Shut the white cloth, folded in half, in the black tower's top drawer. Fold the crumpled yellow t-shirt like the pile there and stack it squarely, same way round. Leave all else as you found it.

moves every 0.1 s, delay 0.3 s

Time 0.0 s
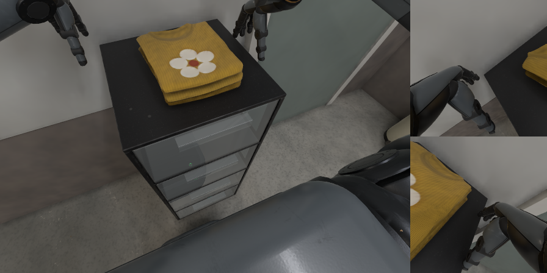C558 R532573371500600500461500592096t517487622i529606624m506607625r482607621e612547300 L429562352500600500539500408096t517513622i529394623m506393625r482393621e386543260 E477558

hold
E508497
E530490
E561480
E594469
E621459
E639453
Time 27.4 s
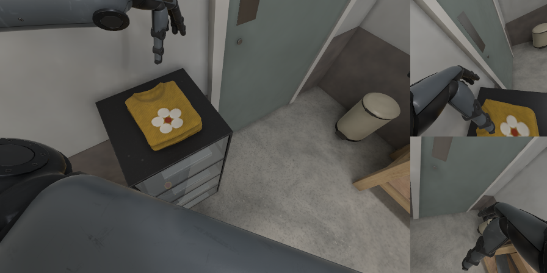C558 R603573332500600500519500598096t517487622i529606623m506607625r482607621e630546227 L464569351500600500481500402096t517513622i529394623m506393625r482393621e384526275 E511558

hold
hold
hold
hold
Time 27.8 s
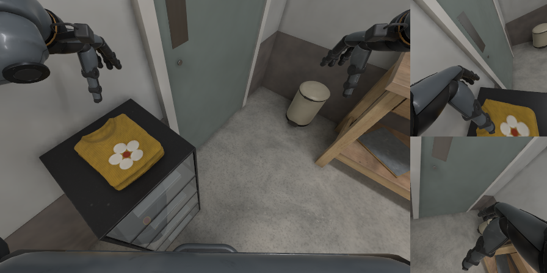C555 R583574348500600500500500600096t517487622i529606623m506607625r482607621e629547251 L442570340500600500500500400096t517513622i529394623m506393625r482393621e378527250 E500555

hold
B500500498
B498500490
B496500478
B494500466
R502499498 L502499499 B492500456
R502500498 L502499499 B490501446
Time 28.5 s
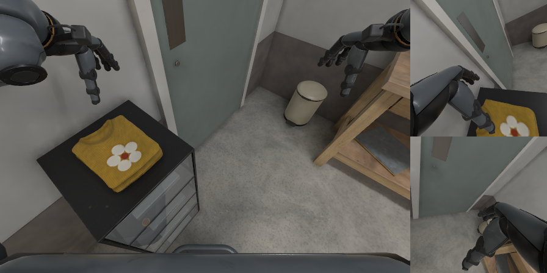C555 R582574349500600499500501600096t517487622i529606623m506607625r482607621e630547250 L442570340500600500500500400096t517513622i529394623m506393625r482393621e379527251 E500555

R502500499 B489501437
B488501433
L501500500 B486501428
B485501424
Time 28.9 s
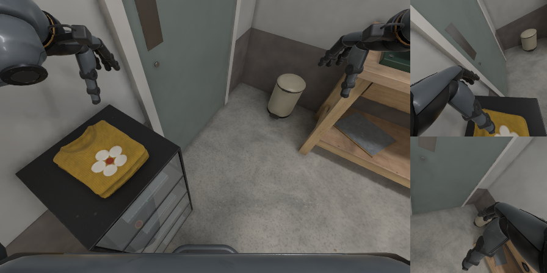C555 R583574348500600499500501600096t517487622i529606623m506607625r482607621e630547247 L442570340500600500500500400096t517513622i529394623m506393625r482393621e379527253 E500555

R500499498 B485501422
B485501421
B485501422
B486501424
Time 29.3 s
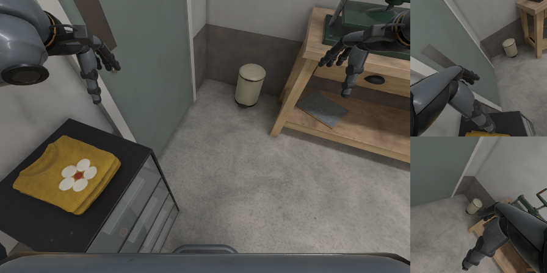C555 R583574348500600499500501600096t517487622i529606623m506607625r482607621e630547246 L442570340500600499500499400096t517513622i529394623m506393625r482393621e379528254 E500555

B487501429
B488501435
B489501442
L499500500 B490501450
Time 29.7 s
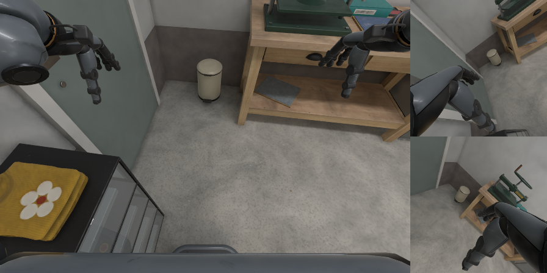C555 R583574348500600500500500600096t517487622i529606623m506607625r482607621e630547247 L442570340500600500500500400096t517513622i529394623m506393625r482393621e378528254 E500555

R499500501 B492501460
R498500501 L498500500 B494500470
L498500500 B496500481
B498500491
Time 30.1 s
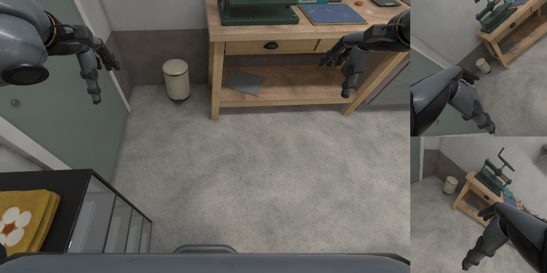C555 R583574348500600500500500600096t517487622i529606623m506607625r482607621e629547249 L442570340500600500500500400096t517513622i529394623m506393625r482393621e378528252 E500555

R498500501 L498500500 B495500496
B485500493
L500500498 B473501487
B461501482
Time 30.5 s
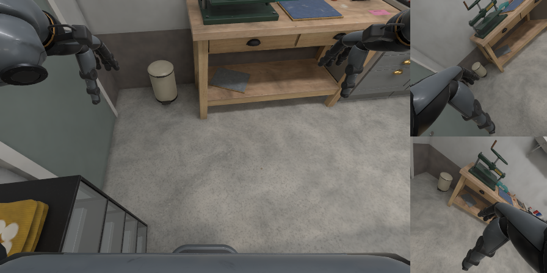C555 R582574349500600500500500600096t517487622i529606623m506607625r482607621e629547251 L442570340500600500500500400096t517513622i529394623m506393625r482393621e378527250 E500555

B452501479
R501498495 L501497495 B444501477
R500499498 B439502473
B437502471
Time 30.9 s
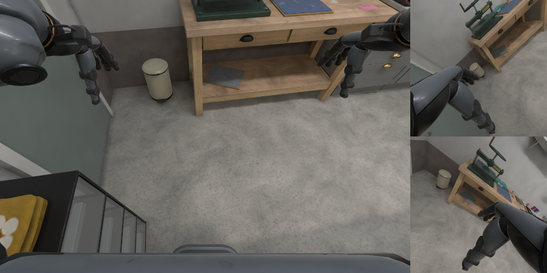C555 R582574348500600499500501600096t517487622i529606623m506607625r482607621e629547247 L442571340500600499500499400096t517513622i529394623m506393625r482393621e378527247 E500555

B437502472
B440502474
B446501476
L499501502 B453501480
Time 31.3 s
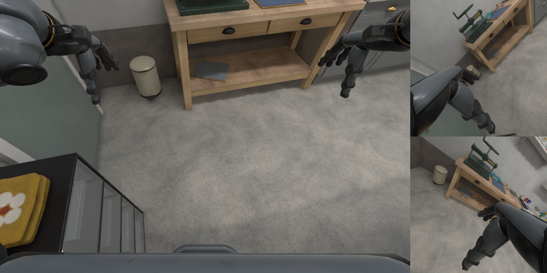C555 R583574349500600500500500600096t517487622i529606623m506607625r482607621e630547247 L442570340500600500500500400096t517513622i529394623m506393625r482393621e378527248 E500555

B463501484
R498501504 B475501488
R499502504 B487500496
L499502504 B496500503
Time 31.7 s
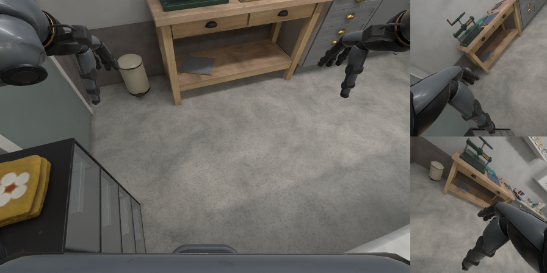C555 R582574349500600500500500600096t517487622i529606623m506607625r482607621e629547250 L442570341500600500500500400096t517513622i529394623m506393625r482393621e378527251 E500555

B501500511
L499501502 B501500521
B500500532
R499498498 L499499497 B500500542
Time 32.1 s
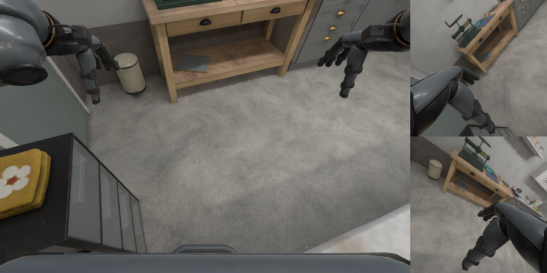C555 R582574349500600500500500600096t517487622i529606623m506607625r482607621e629547253 L442570340500600500500500400096t517513622i529394623m506393625r482393621e378527250 E500555

R498498499 B500500552
L498500500 B500500561
B500500567
B500500573
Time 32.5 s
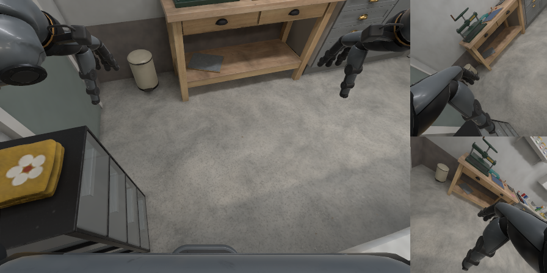C555 R582574349500600500500500600096t517487622i529606623m506607625r482607621e628547255 L442570340499600500500500400096t517513622i529394623m506393625r482393621e377527247 E500555

B500500576
R499499499 B500500579
B500500580
B500500579
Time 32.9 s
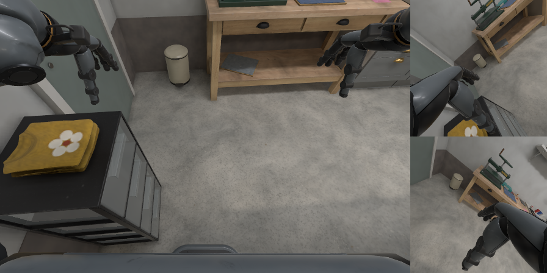C555 R582574349500600499500501600096t517487622i529606623m506607625r482607621e628547256 L441570340500600499500499400096t517513622i529394623m506393625r482393621e377526245 E500555

B500500576
B500500571
B500500566
B499500559
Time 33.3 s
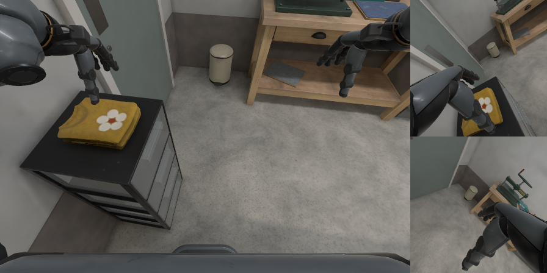C555 R582574349500600499500501600096t517487622i529606623m506607625r482607621e628547256 L441570340500600500500500400096t517513622i529394623m506393625r482393621e377526246 E500555

R501500499 B499500551
B500500541
B500500530
R501500500 L502500501 B500500519
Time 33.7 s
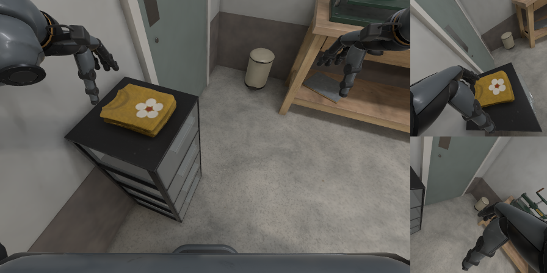C555 R582574349500600499500501600096t517487622i529606623m506607625r482607621e629547254 L442570340500600500500500400096t517513622i529394623m506393625r482393621e378526247 E500555

B500500509
R502500499
hold
hold
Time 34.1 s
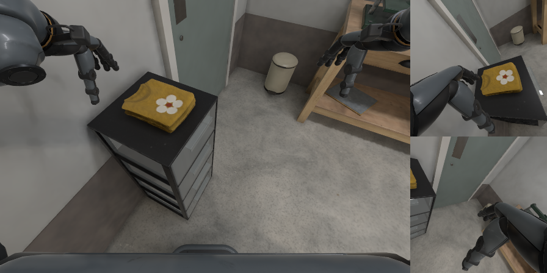C555 R582574349500600499500501600096t517487622i529606623m506607625r482607621e629547252 L442570340500600500500500400096t517513622i529394623m506393625r482393621e378527250 E500555

hold
L500500500
hold
hold
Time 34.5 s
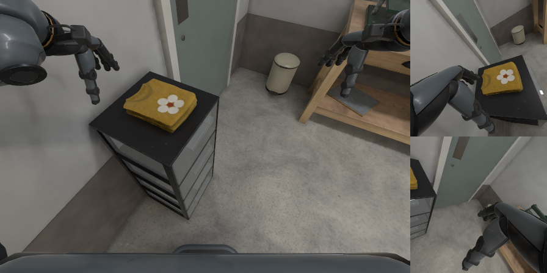C555 R582574349500600500500500600096t517487622i529606623m506607625r482607621e629547252 L442570340500600500500500400096t517513622i529394623m506393625r482393621e378527250 E500555

R500501500 L500501500
R500504500e500505500 L500504500e500505500
R500510500e500511500 L500510500e500511500
R500516500e500516500 L500516500e500517500
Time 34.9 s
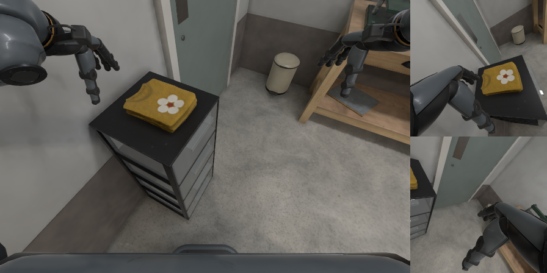C555 R582574349500600500500500600096t517487622i529606623m506607625r482607621e629547252 L442570340500600500500500400096t517513622i529394623m506393625r482393621e378527250 E500555

R500521500e500520500 L500521500e500520500
R500526500e500523499 L500526500e500522500
R500526500e500523499 L500526500e500522500
R500523500e500522499 L500523500e500521500
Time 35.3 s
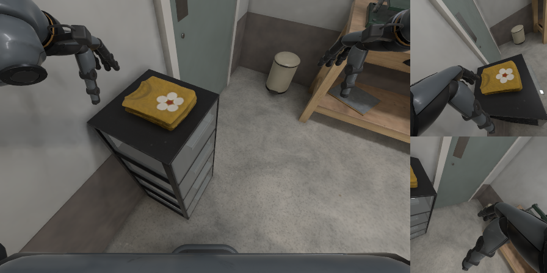C555 R582574349500600500500500600096t517487622i529606623m506607625r482607621e629548252 L442570340500600500500500400096t517513622i529394623m506393625r482393621e378528250 E500555

R500520500e500521500 L500521500e500520500
R500520500e500520500 L500520500e500520500
R500520500e500520500 L500520499e500521500
R500519500e500520500 L500519499e500520499
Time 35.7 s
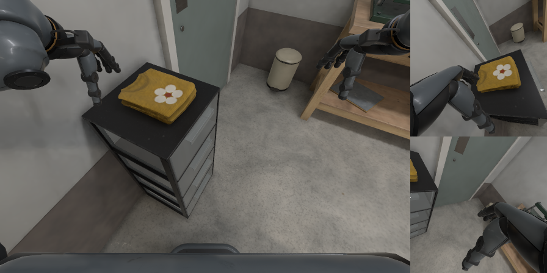C555 R582576349500600500500500600096t517487622i529606623m506607625r482607621e629549251 L442572340500600500500500400096t517513622i529394623m506393625r482393621e378528250 E500555

R500520500e500521500 L500521500e500521500
R500521499e500521500 L500521500e500522500
R500521500e500522500 L499521500e500522500
R500520500e500521500 L499520500e500520500
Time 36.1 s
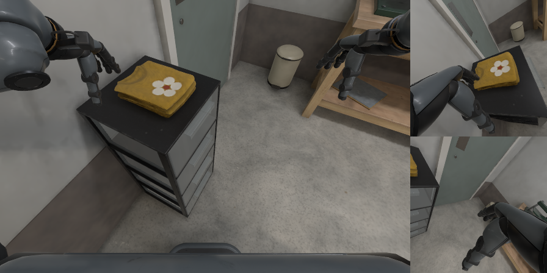C555 R582576349500600500500500600096t517487622i529606623m506607625r482607621e629549251 L442572340500600500500500400096t517513622i529394623m506393625r482393621e378528250 E500555

R500518500e500519500 L500518500e500519500
R500520500e500519500 L501520500e500520500
R500520500e500521500 L500520500e500521500
R500515500e500520501 L500515500e500520500
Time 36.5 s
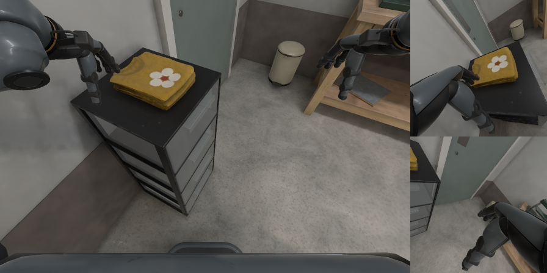C555 R582576349500600500500500600096t517487622i529606623m506607625r482607621e629549251 L442572340500600500500500400096t517513622i529394623m506393625r482393621e378528250 E500555

R500509500e500513501 L500509500e500514500
Re500505500 Le500506500
hold
hold
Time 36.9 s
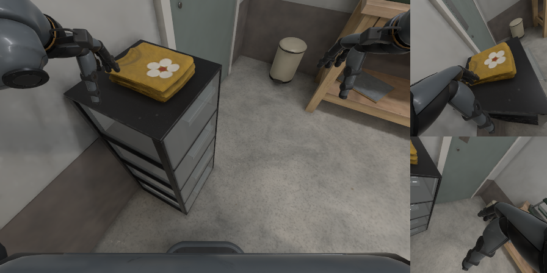C555 R582574349500600500500500600096t517487622i529606623m506607625r482607621e629548252 L442571340500600500500500400096t517513622i529394623m506393625r482393621e378527250 E500555

hold
L500501500
R499501499
R496502498499501503500
R490504496498503508500
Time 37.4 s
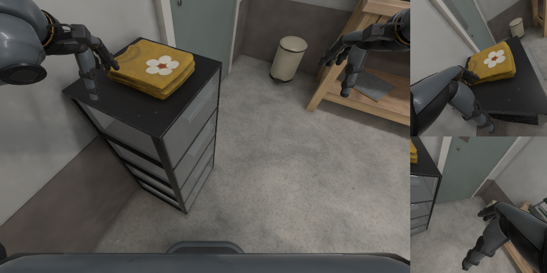C555 R582574349500600500500500600096t517487622i529606623m506607625r482607621e629547252 L442570340500600500500500400096t517513622i529394623m506393625r482393621e378527250 E500555

R484507494496504512500e500502499
R478509492494506517500e500503499
R472509489491509522500e501507499
R467508487489511526500e501508497
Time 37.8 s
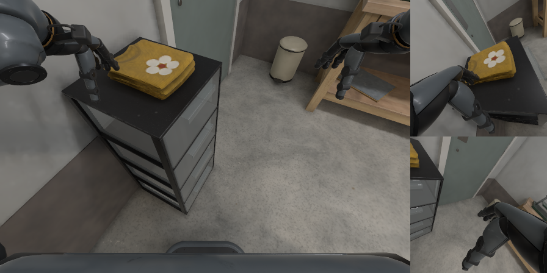C555 R578576347489599496503504600096t517487622i529606623m506607625r482607621e629548251 L442570340500600500500500400096t517513622i529394623m506393625r482393621e378527250 E500555

R465506485486513530500e500508497
R462503483481516533500e500511498
R462499483477519536500e500511496
R463495484472521538500e500514495
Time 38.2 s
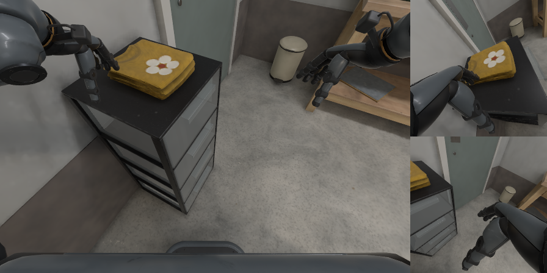C555 R563579341451586486514524596096t517487622i529606623m506607625r482607621e629551250 L442570340500600500500500400096t517513622i529394623m506393625r482393621e378527250 E500555

R466490486468523539500e500513494
R471487488462524540500e500514492
R478485492457524540500e499514493
R484485497452524539500e499516492
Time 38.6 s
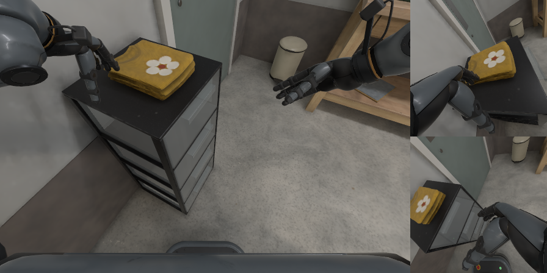C555 R545575334409538482515569570096t517487622i529606623m506607625r482607621e629556249 L442570340500600500500500400096t517513622i529394623m506393625r482393621e378527250 E500555

R491486502448523539500e498517492
R498490506445521539500e498516489
R503495508442519538500
R507501509440516537500
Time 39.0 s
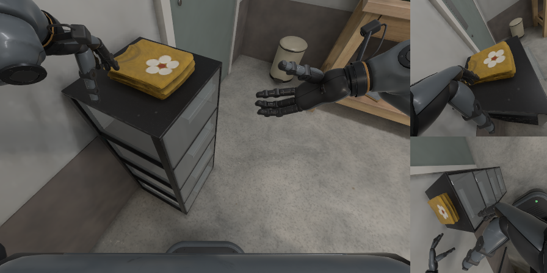C555 R537566333404477515478597506096t517487622i529606623m506607625r482607621e629562245 L442570340500600500500500400096t517513622i529394623m506393625r482393621e378527250 E500555

R510507510440513536500
R512513510440510536500
R513517509442507536500
R512520506445505535500
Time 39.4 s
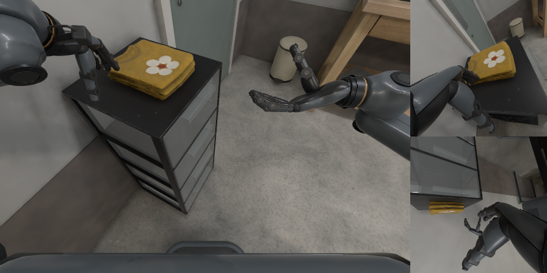C555 R541566339432468566428545448096t517487622i529606623m506607625r482607621e628569240 L442570340500600500500500400096t517513622i529394623m506393625r482393621e378527250 E500555

R511522504448503533500
R510523502452501532500
R509522501456501531500
R507521500461500528500
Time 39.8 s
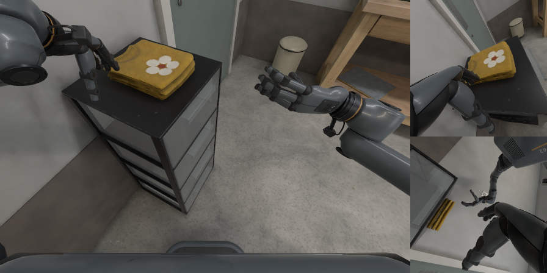C555 R547575343447504585423456454096t517487622i529606623m506607625r482607621e626574235 L442570340500600500500500400096t517513622i529394623m506393625r482393621e378527250 E500555

R506519498467499525500
R504517498472500522500
R503514498477500518500
R503510498483500514500
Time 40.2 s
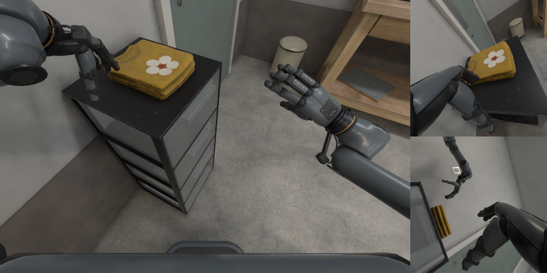C555 R550586342439529574453412496096t517487622i529606623m506607625r482607621e625576231 L442570340500600500500500400096t517513622i529394623m506393625r482393621e378527250 E500555

R502507498488500509500
R501504499494500505500
R500501500498500502500
hold
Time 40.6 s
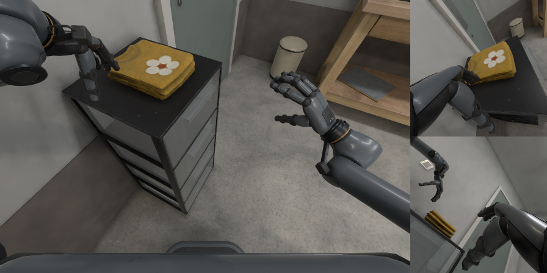C555 R550591341432534565474406522096t517487622i529606623m506607625r482607621e624578228 L442570340500600500500500400096t517513622i529394623m506393625r482393621e378527250 E500555

hold
R499500500
R495503501501499500500t500506502i499494501m500494500r501494500
R491506502502498501500t500511502i499489501m500488500r501488500
R486508503502497503500t500511501i499489501m500488500r501488500
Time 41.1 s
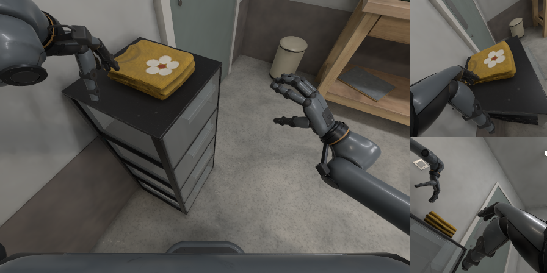C555 R550591341431534564475406524096t517487622i529606623m506607625r482607621e624578228 L442570340500600500500500400096t517513622i529394623m506393625r482393621e378527250 E500555

R481511504502496504500t500512500i499488500m500488500r501488500
R476513505503495504500t500510500i499488500m500488500r501488500
R474515506503495504500t500512500i499489500m500488500r501488500
R473515506503495505500t500513500i499489500m500488500r501488500
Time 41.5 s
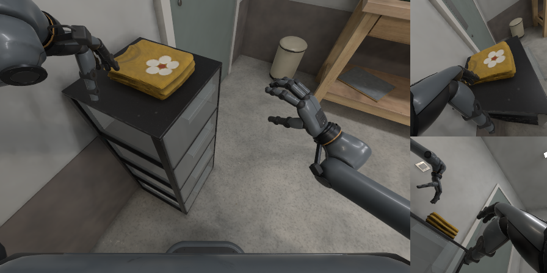C555 R546593342429531563477405521083t517497624i528596625m506597625r483596621e623582231 L442570340500600500500500400096t517513622i529394623m506393625r482393621e378527250 E500555

R472515505504494505500t500504500i500499500m500499500r500495500
R472516505504494504500t501516498i499491499m500496499r500495500
R472516506503495504500t500501500i500496500m500496500
R472516506503495505500t500503500m500495500
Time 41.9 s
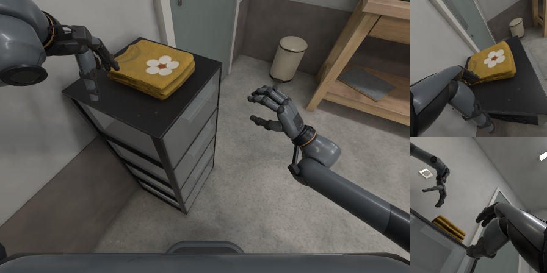C555 R533600344421522558483402514053t517512624i527581625m506581625r484581621e616593242 L442570340500600500500500400096t517513622i529394623m506393625r482393621e378527250 E500555

R473515506503495505500t500504500i500497500m500498500
R476514506503495504500t499500500i500501500m500499500
R479512505503496503500i500501500
R483509503502497503500
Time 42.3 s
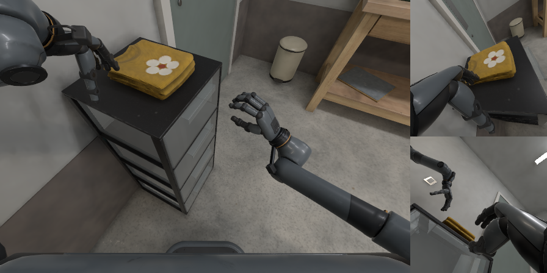C555 R520607346416512552490401507044t517517624i526576625m506578624r485578621e608601252 L442570340500600500500500400096t517513622i529394623m506393625r482393621e378527250 E500555

R488507502501497502500t500498500
R494503501
R498501501
hold
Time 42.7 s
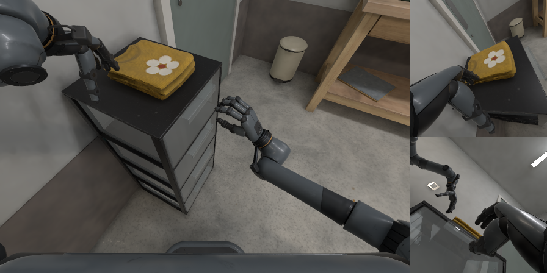C555 R512611348412506547495400503043t517517623i526577625m506577624r485578621e601605259 L442570340500600500500500400096t517513622i529394623m506393625r482393621e378527250 E500555

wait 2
R499499500
R497499501
R496498502
R495498503
